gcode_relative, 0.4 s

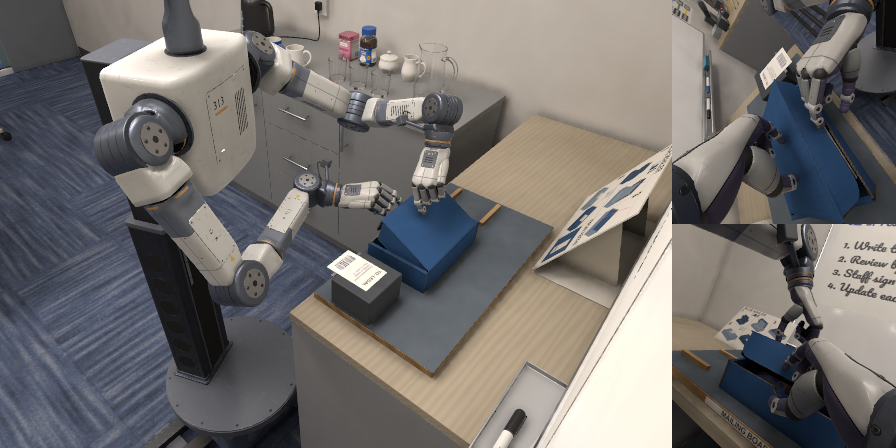R 454 174 931, 69 29 -66, 71 -9 70, 27, tips 15 17 124, 15 76 126, 6 43 74, -10 40 66, -21 39 59. L 550 170 979, 26 15 -95, 25 94 22, 31, tips 14 -17 124, 15 -81 125, 7 -44 71, -10 -40 63, -22 -39 57. Camera 614 -796 1663, -23 74 -63, 95 31 1

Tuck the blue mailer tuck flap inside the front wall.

T1 G91 G1 X2.5 Y-0.8 Z-16.1 A0.0 B0.0 C0.0 S27.3
T1 M100 (index) -0.2 -0.1 -1.1
T2 G91 G1 X-5.8 Y2.3 Z-10.4 A0.0 B0.0 C0.0 S29.9
T2 M100 (index) 0.2 1.1 0.0
